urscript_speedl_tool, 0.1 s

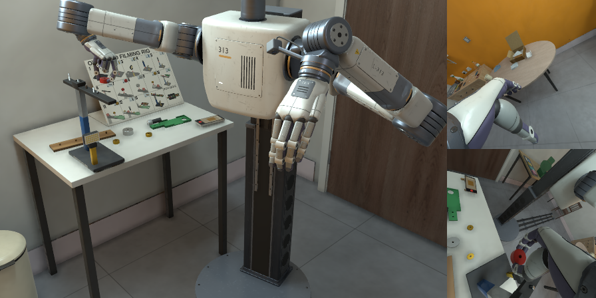R -435 544 1679, -10 99 -11, 97 8 -23, 27, tips 15 23 124, 23 66 125, 6 65 125, -10 43 56, -22 42 51. L 125 408 815, 0 100 0, 54 0 84, 96, tips 15 12 123, 21 -106 124, 4 -106 125, -13 -107 122, -28 -104 102. Base. Camera 841, 0 45 90, 100 0 0

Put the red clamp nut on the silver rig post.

speedl(in_tool([-0.045, -0.122, -0.104, -0.11, 0.09, -1.04]), a=5) # right
rq_move(222) # right
set_thumb([0.000, -0.020, 0.010]) # right
set_index([0.010, 0.010, 0.000]) # right
set_middle([0.000, 0.000, 0.000]) # right
set_ring([0.000, 0.000, 0.000]) # right
set_little([0.000, 0.000, 0.000]) # right
speedl(in_tool([0.000, 0.000, 0.000, 0.00, 0.00, 0.00]), a=5) # left
rq_move(0) # left
set_thumb([0.000, 0.000, 0.000]) # left
set_index([0.000, 0.000, 0.000]) # left
set_middle([0.000, 0.000, 0.000]) # left
set_ring([0.000, 0.000, 0.000]) # left
set_little([0.000, 0.000, 0.000]) # left
set_base([0.000, 0.000, 0.00])
